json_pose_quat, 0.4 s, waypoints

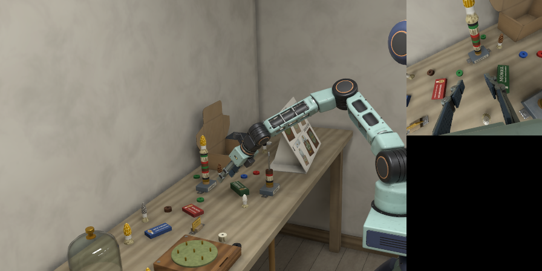R 698 -96 119, 62 -17 -76, -27 -96 0, 59. Base. Camera -139 1496 891, 48 -82 -31, -87 -49 -7
{"arm": {"position": [0.698, -0.096, 0.119], "rotation": [0.047, 0.930, -0.128, 0.340], "gripper": 0.059}, "base": [0.000, 0.000, 0.000]}

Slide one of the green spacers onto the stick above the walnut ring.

{"arm": {"position": [0.802, -0.051, 0.068], "rotation": [0.002, 0.932, 0.002, 0.363]}}
